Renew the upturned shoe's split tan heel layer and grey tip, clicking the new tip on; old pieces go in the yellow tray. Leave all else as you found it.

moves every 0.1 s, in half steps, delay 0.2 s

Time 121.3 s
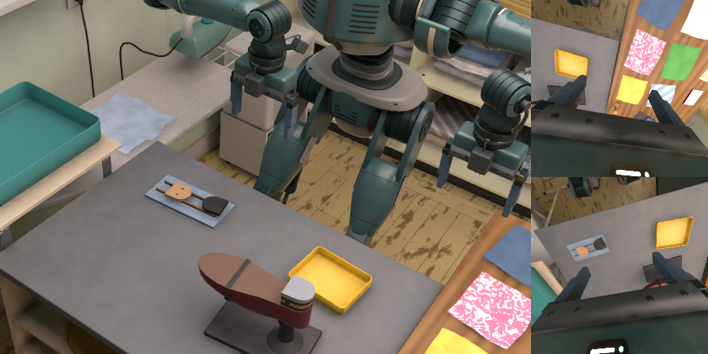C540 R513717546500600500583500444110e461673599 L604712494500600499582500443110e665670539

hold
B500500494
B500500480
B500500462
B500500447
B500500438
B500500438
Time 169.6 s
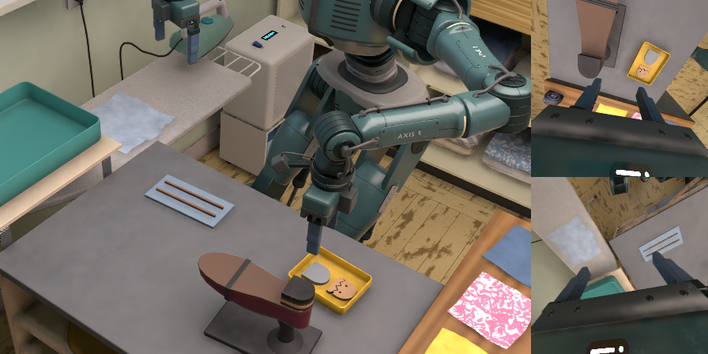C540 R466717610500600500566500425110e444676680 L539728481500600500547500588062e611670507

hold
hold
hold
hold
hold
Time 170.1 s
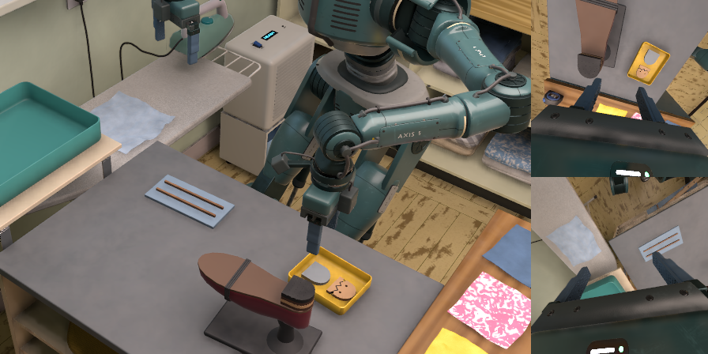C540 R466717610500600500566500425110e444676680 L539728481500600500547500588062e611670507

done
